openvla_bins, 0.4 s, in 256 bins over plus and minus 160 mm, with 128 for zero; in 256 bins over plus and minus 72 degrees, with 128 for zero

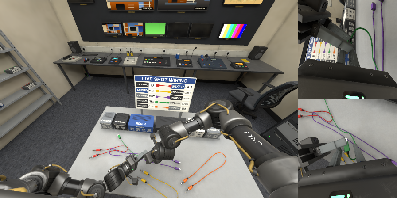R -2 348 609, -34 54 77, 82 -23 52, 37. L -24 341 624, 74 -30 60, -14 80 58, 12. Base. Camera 799, 0 -74 -67

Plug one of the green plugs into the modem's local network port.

128 128 128 128 128 128 0 128 128 128 128 128 128 1 128 128 128
